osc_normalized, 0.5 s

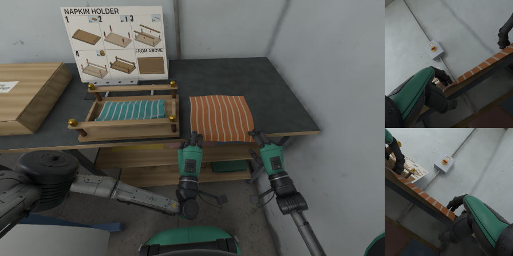R 439 -257 -23, 86 13 -49, 48 8 87, 65, tips 15 6 124, 23 86 125, 6 86 125, -10 40 66, -21 39 60. L 443 -47 -14, 86 -13 -48, -48 7 -87, 42, tips 15 -19 124, 23 -74 126, 6 -77 125, -10 -40 66, -22 -40 59. Base. Head -4 44. Camera 143 -6 469, 61 -5 -79, -7 -100 1

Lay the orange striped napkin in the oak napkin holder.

[0.032, 0.000, 0.031, 0.024, -0.101, -0.002, -0.02, 0.001, 0.038, 0.000, 0.000, -0.044, 0.000, 0.000, -0.039, 0.001, 0.000, 0.000, 0.000, 0.000, 0.000, 0.000, 0.027, -0.003, 0.037, -0.015, -0.094, 0.003, 0.37, 0.001, -0.033, 0.000, 0.001, 0.034, -0.001, 0.000, 0.000, 0.000, 0.000, 0.000, 0.000, 0.000, 0.000, 0.000, 0.000, 0.000, 0.000, 0.000, 0.000]
